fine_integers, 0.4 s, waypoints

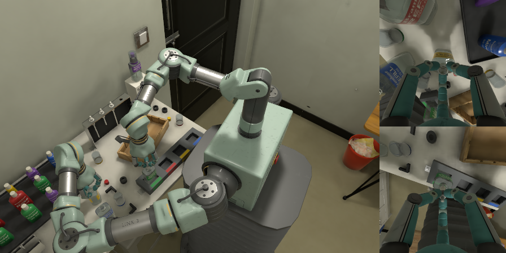R 358 115 1047, -3 0 -100, -30 -95 1, 8, tips 0 -11 147, 10 5 146, -11 7 147. L 507 293 985, 0 0 -100, 100 3 0, 16, tips 0 17 146, 14 -7 146, -14 -8 146. Base. Camera -90 533 1958, 33 -55 -77, -87 -50 -2
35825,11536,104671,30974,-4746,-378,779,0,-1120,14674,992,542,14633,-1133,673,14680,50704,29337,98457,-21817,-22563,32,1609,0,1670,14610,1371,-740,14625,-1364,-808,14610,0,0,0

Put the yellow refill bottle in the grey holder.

35848,11554,102769,30991,-4745,-253,0,0,-129,14164,-122,-136,14034,68,-124,13989,50692,29345,98482,-21816,-22570,24,109,0,632,14176,205,-158,14057,-313,-209,14071,15,-7,-2
